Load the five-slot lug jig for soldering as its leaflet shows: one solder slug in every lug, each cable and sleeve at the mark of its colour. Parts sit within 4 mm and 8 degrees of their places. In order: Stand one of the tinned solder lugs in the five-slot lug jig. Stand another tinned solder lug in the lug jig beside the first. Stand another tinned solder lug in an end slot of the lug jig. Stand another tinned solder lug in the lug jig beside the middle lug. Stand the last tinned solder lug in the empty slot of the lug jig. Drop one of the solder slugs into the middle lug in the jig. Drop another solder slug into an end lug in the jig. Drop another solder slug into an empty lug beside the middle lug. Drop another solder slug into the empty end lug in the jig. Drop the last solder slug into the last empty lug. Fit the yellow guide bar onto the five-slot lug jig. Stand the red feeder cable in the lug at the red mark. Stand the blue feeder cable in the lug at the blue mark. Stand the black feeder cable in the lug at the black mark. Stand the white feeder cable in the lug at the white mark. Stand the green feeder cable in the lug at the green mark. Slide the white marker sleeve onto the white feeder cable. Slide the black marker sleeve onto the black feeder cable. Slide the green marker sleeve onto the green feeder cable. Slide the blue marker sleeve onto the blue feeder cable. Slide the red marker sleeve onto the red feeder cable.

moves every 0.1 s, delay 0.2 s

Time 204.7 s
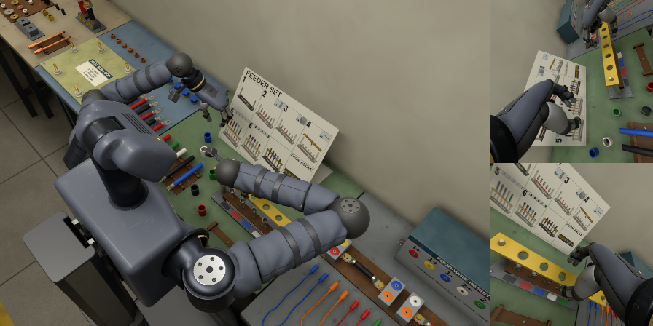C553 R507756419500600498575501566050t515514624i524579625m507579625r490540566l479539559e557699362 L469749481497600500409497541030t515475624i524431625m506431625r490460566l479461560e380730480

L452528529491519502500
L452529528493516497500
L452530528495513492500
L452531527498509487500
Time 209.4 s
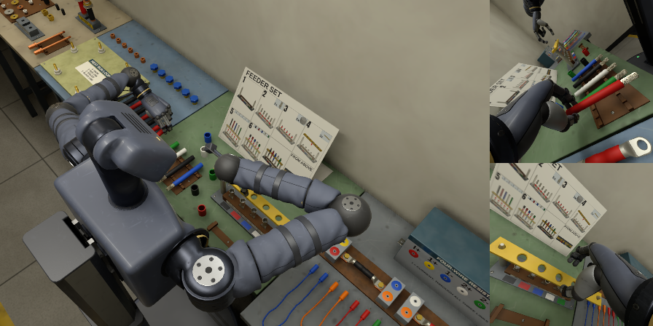C553 R507755419500600498575501566050t515514624i524579625m507579625r490540566l479539559e557698362 L424788507527596488434527570011t514467624i523441625m506440624r490459557l479459552e359732468

L500499500
hold
Lr500499499
hold
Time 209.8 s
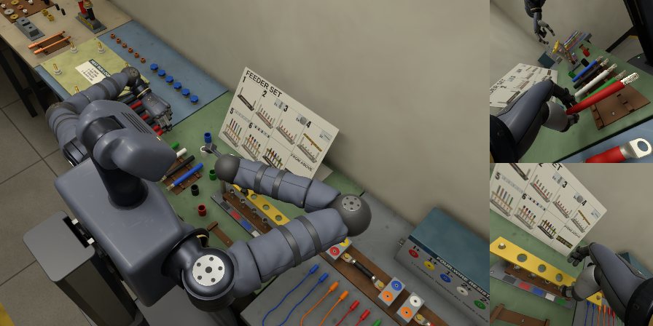C553 R507755419500600498575501566050t515514624i524579625m507579625r490540566l479539559e557698362 L424788507527595487434528569011t514467624i523441625m507440624r490458557l478458551e359732468

B498500500
B489500500
B474500500
B460500500
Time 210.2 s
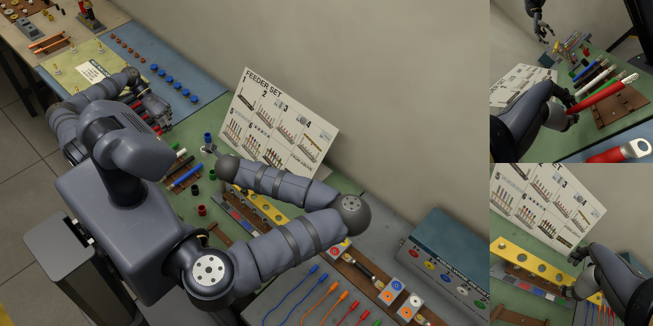C553 R507755419500600498575502566050t515514624i524579625m507579625r490540566l479539559e556698361 L424788506527595487434528569011t514467624i523441625m507440624r490458556l478458551e358732466

B453500500
B453500500
B462500499
B477500499
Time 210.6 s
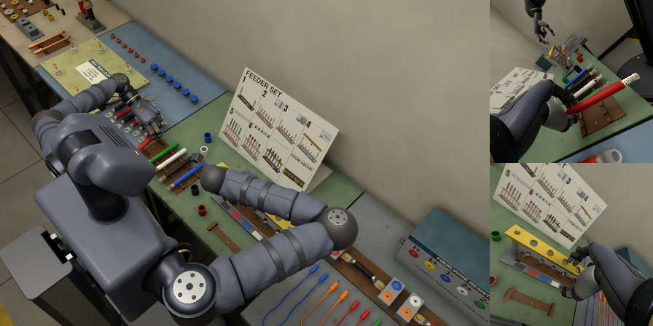C553 R492754404500600498575501566050t515514624i524579625m507579625r490540566l479539559e543698348 L409788492527595487434528569011t514467624i523441625m507440624r490458556l478458551e345732454

hold
hold
hold
hold
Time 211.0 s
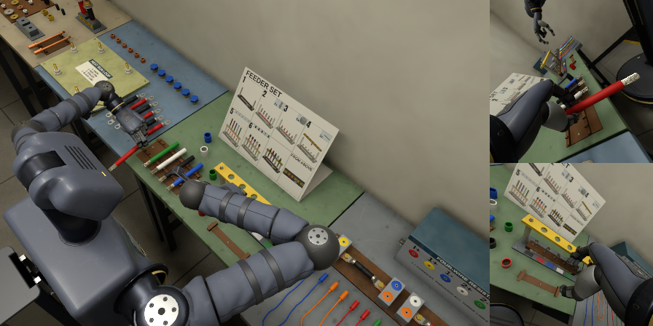C553 R488754400500600498575501566050t515514624i524579625m507579625r490540566l479539559e539698344 L406788488527595487434528569011t514467624i523441625m507440624r490458556l478458551e340732450

hold
hold
hold
hold
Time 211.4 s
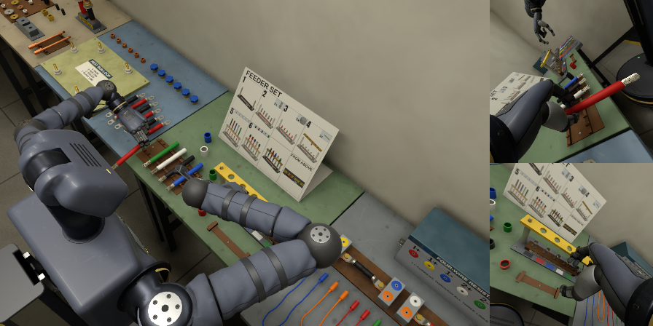C553 R488755401500600498575501566050t515514624i524579625m507579625r490540566l479539559e539698344 L406788488527595487434528569011t514467624i523441625m507440624r490458556l478458551e341732450

R507500498500497500500 L507495501
R515500495500493500500 L515489501
R525501492501489500500 L524482499
R533502490501485500500 L531477498
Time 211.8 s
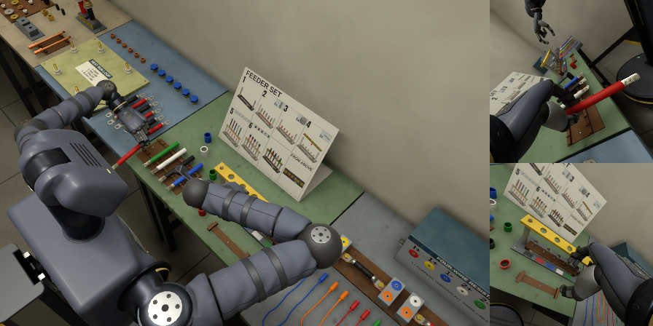C553 R491755400500600498572501569050t515514624i524579625m507579625r490540566l479539559e541697339 L409786489527595487434528569011t514467624i523441625m507440624r490458556l478458551e342733451

R539502488501481501500 L539471496
R542501488501478501500 L544467493
R542501488501477500500e503496434 L547465489504498499500e513502506
R539501489501478500500 L547464486508495498500e507496506
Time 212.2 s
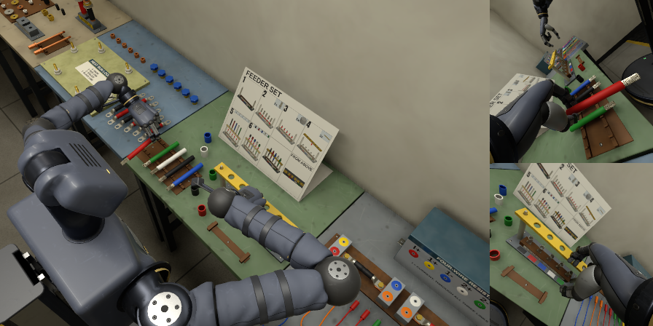C553 R505756397500600499555501584050t515514624i524579625m507579625r490540566l479539559e547697313 L423777488526596487434528570011t514467624i523441625m507440624r490458556l478458551e349734454

R534500491501482500500 L545464481513493496500
R529501492501486500500 L543464478518490494500
R522501494500489500500 L542466475522488493500
R516500495500493500500 L541468473524487493500
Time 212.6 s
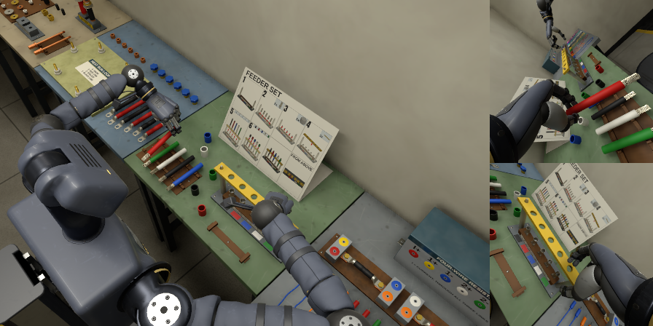C553 R521756392500600500528500596050t515514624i524579625m507579625r490540566l479539559e546696294 L443761482530595503429520568011t514467624i523441625m507440624r490458556l478458551e349732456

R508500497 L539470471525487492500
R502500499500499500500 L536472470525488492500
L534475469525488492500
L533476469525487492500e546530503
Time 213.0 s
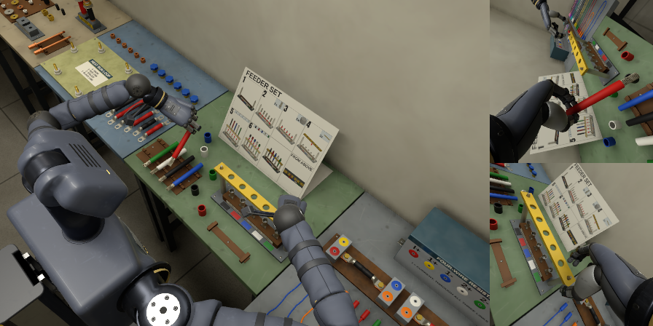C553 R527756391500600500520500598050t515514624i524579625m507579625r490540566l479539559e545696290 L460748472534584542418504558011t515467624i523441625m507440624r490458556l478458551e352731458

L533477468525487492500
L532477468525487492500
L531478466525486492500
L531479465525486492500
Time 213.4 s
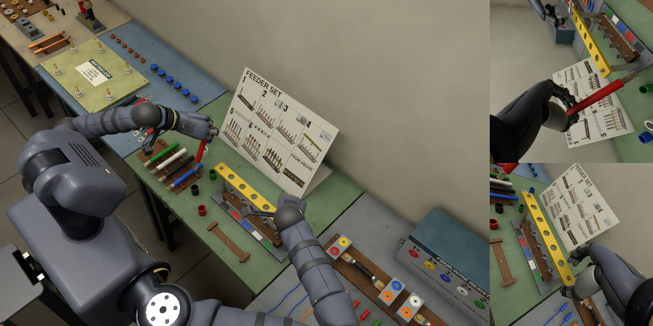C553 R527756391500600500519500598050t515514624i524579625m507579625r490540566l479539559e545696290 L474737460531558575409495541011t515466624i523441625m507440624r490458556l478458551e376744458

R500500500 L531481462525487493500
L531482459525487493500
L529485458524487493500
L526490459521489494500
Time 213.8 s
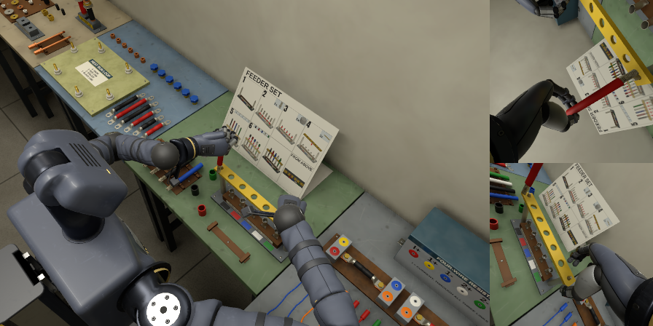C553 R527756391500600500519500598050t515514624i524579625m507579625r490540566l479539559e545696290 L489726443517519597402495518011t515466624i523441625m507440625r490458556l478458551e409751449

L520501466517491495500
L513510475513494496500e519508478
L506515488507497498500e502515483
L502515497e494513490
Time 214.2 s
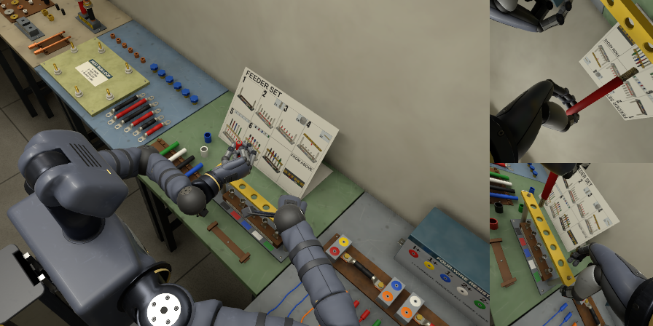C553 R527756391500600500519500598050t515514624i524579625m507579625r490540566l479539559e545696290 L497724429504494600400499504011t515466624i523441625m507440625r490458556l478458551e426753438

L499509501
hold
L500500500
hold
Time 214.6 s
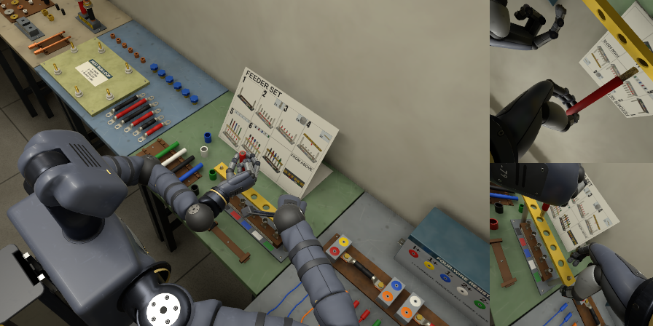C553 R527756391500600500519500598050t515514624i524579625m507579625r490540566l479539559e545696290 L498729427503490599400500503011t515466624i523441625m507440625r490458556l478458551e424756435

hold
L499500500499500499500
L498501499498500498500
L498503499
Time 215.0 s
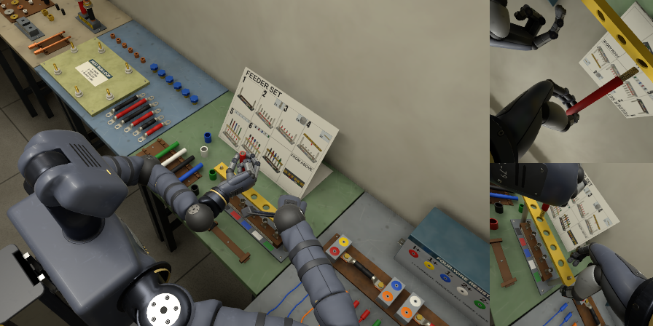C553 R527756391500600500519500598050t515514624i524579625m507579625r490540566l479539559e545696290 L498729427503490599400500503011t515466624i523441625m507440625r490458556l478458551e424756435

L499505499499500499500
L499509500
L499512500
L500513500
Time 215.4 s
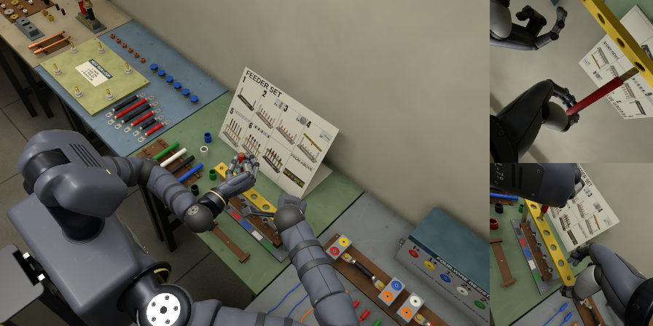C553 R527756391500600500519500598050t515514624i524579625m507579625r490540566l479539559e545696290 L498731426503492600400502503011t515466624i523441625m507440625r490458556l478458551e423758435

L500514500
L500513500
L500511500
L500508500
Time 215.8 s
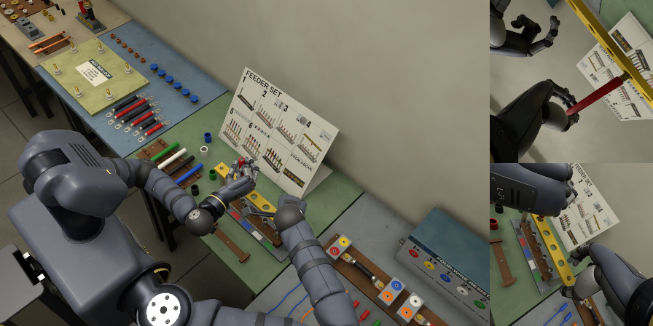C553 R527756391500600500519500598050t515514624i524579625m507579625r490540566l479539559e545696290 L498737427502492600400502503011t515466624i523441625m507440625r490458556l478458551e420760434

L500506500
L500504500
L499502500
L499501500
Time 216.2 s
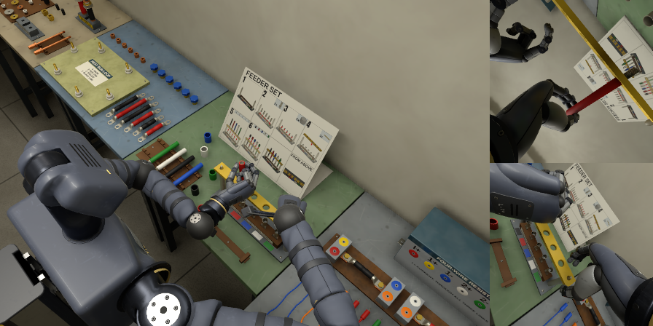C553 R527756391500600500519500598050t515514624i524579625m507579625r490540566l479539559e545696290 L498741427502492600400502503011t515466624i523441625m507440625r490458556l478458551e419761434

L500500500
hold
hold
L499503500
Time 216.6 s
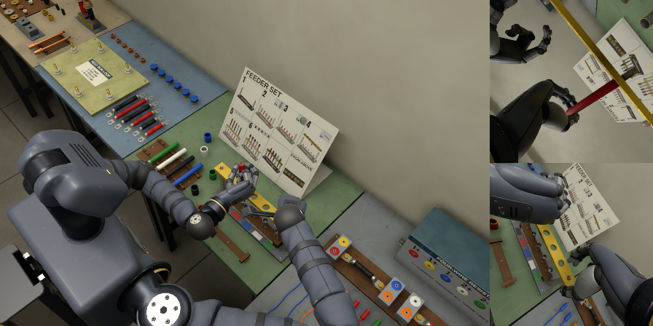C553 R527756391500600500519500598050t515514624i524579625m507579625r490540566l479539559e545696290 L498741427502492600400502503011t515466624i523441625m507440625r490458556l478458551e419761434

L499507500
L499512501
L500516501e496502500
L500518500e496502500
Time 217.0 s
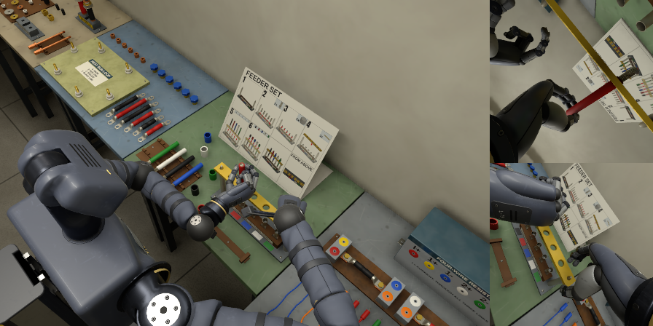C553 R527756391500600500519500598050t515514624i524579625m507579625r490540566l479539559e545696290 L498745427502492600400502503011t515466624i523441625m507440625r490458556l478458551e418762433

L500516500
L500514500
L500511500
L499509500
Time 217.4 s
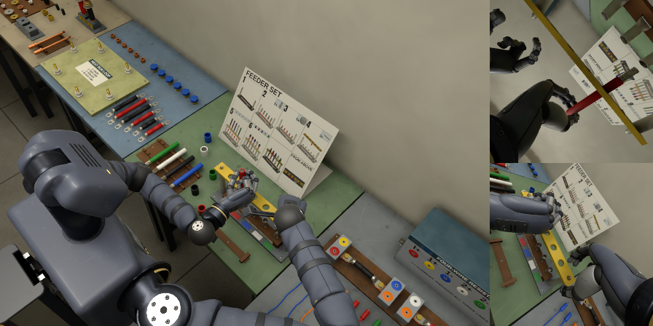C553 R527756391500600500519500598050t515514624i524579625m507579625r490540566l479539559e545696290 L498751427502492600400502503011t515466624i523441625m507440625r490458556l478458551e416763433

L499509500
L500508500
L500506500
L500503500
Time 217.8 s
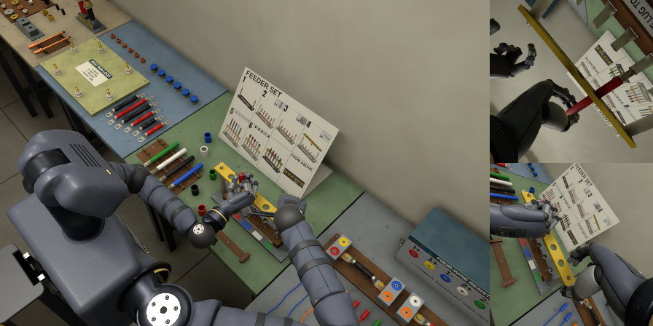C553 R527756391500600500519500598050t515514624i524579625m507579625r490540566l479539559e545696290 L498756427502492600400502503011t515466624i523441625m507440625r490458556l478458551e414764432

hold
hold
hold
L500500500t502482494i499509497m499508497
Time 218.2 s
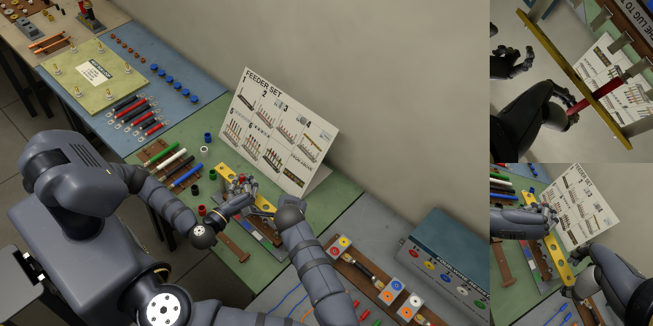C553 R527756391500600500519500598050t515514624i524579625m507579625r490540566l479539559e545696290 L498756427502492600400502503011t515466624i523441625m507440625r490458556l478458551e414764432

Lt501494498i500503499m500503499
Lt500501500i500499500m500499500
Lt500502500i499498500m500498500
Lt500503500i499497500m500497500
Lt500504500i500496500m500496500
Lt500506500i500494500m500494500r500500503l500501501
Li501495500r500501504l501502505
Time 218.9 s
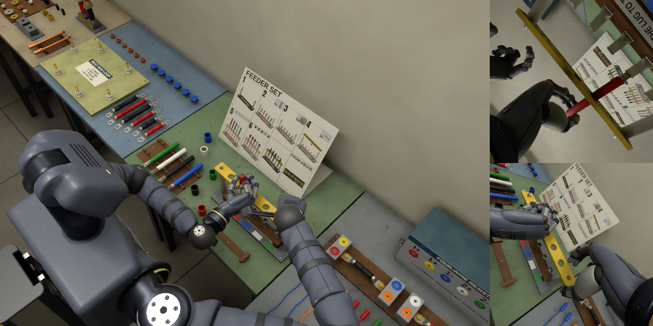C553 R527756391500600500519500598050t515514624i524579625m507579625r490540566l479539559e545696290 L498756427502492600400502503018t515470624i523438625m507437625r490458556l478458551e414764432

Lr500500505l500501504
Li500498500r500500504l500501503
L499499499i500499500r500500503l500500502
L499497493
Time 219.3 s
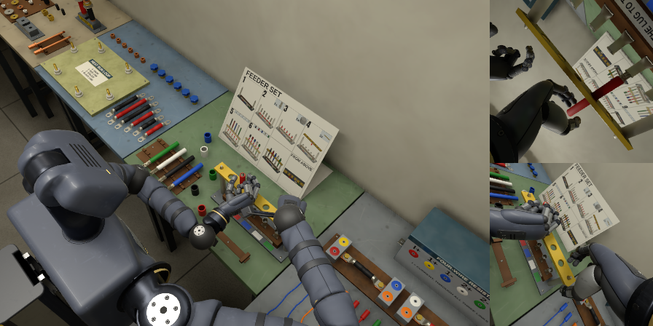C553 R527756391500600500519500598050t515514624i524579625m507579625r490540566l479539559e545696290 L498756427502492600400502503028t515475624i524432625m507431625r490458561l478460555e414764432

L500494486r500500502l501500502
L500491479499500500500r500500502
L497488476497501501500l500500502
L487480486491504504500r500501501e502500499
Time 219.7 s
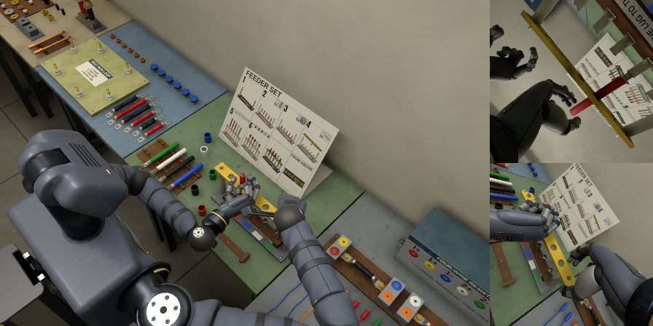C553 R527756391500600500519500598050t515514624i524579625m507579625r490540566l479539559e545696290 L498754422502493600400502503029t515475624i524431625m507431625r490458564l479460558e417765429

L477475502484507508500r500501501e491497512
L472480520480508509500e477496522
L471490533480509509500r500501501l501501501e465495527
L472499538479509510500e458493530
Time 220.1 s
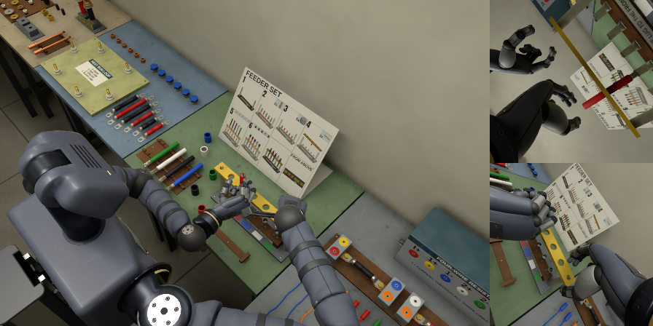C553 R527756391500600500519500598050t515514624i524579625m507579625r490540566l479539559e545696290 L492747420510510599401495510029t515475624i524431625m507431625r490459565l478460559e413764432

L475504537479509510500e455489530
L476508537478510511500
L476512538476511511500
L477516538475511511500
